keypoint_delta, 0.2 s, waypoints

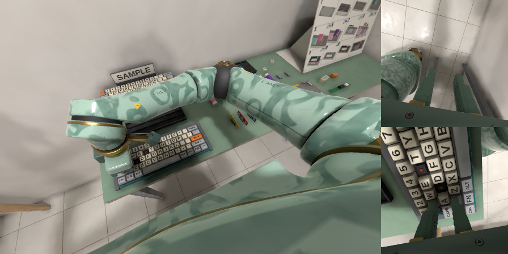R -186 397 107, -16 99 -7, 39 0 -92, 22. L -504 320 -43, 0 100 0, -41 0 91, 30. Base. Head -24 60. Camera 441, 0 87 50, 100 0 0

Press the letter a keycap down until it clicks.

R500500500497500508504500490 L500500500 B500500500 E500500
